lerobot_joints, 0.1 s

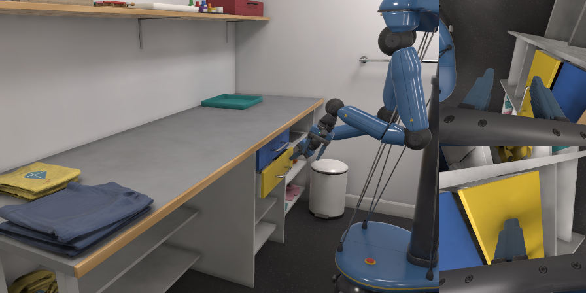R joints -5 -2 75 -9 -24 -78, 562 -189 592, 76 0 -65, -65 0 -76, 0. L joints -5 -24 135 -2 -90 -85, 360 201 759, 38 1 -93, 93 1 38, 57. Torso joints 567. Base. Camera -26 1768 1273, 45 -85 -29, -89 -46 -2
{"right_j1.pos": -4.9, "right_j2.pos": -2.3, "right_j3.pos": 74.9, "right_j4.pos": -9.4, "right_j5.pos": -23.7, "right_j6.pos": -78.4, "right_grip.pos": 0, "left_j1.pos": -4.6, "left_j2.pos": -23.6, "left_j3.pos": 135.0, "left_j4.pos": -2.1, "left_j5.pos": -89.5, "left_j6.pos": -85.2, "left_grip.pos": 60, "t1.pos": 567.0, "forward.pos": 0.0, "left.pos": 0.0, "turn_left.pos": 0.0}

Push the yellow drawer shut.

{"right_j1.pos": -4.9, "right_j2.pos": -0.7, "right_j3.pos": 72.9, "right_j4.pos": -9.1, "right_j5.pos": -22.8, "right_j6.pos": -78.6, "right_grip.pos": 0, "left_j1.pos": -4.5, "left_j2.pos": -23.3, "left_j3.pos": 134.8, "left_j4.pos": -2.0, "left_j5.pos": -89.7, "left_j6.pos": -85.3, "left_grip.pos": 60, "t1.pos": 566.8, "forward.pos": -0.2, "left.pos": 0.0, "turn_left.pos": 0.0}
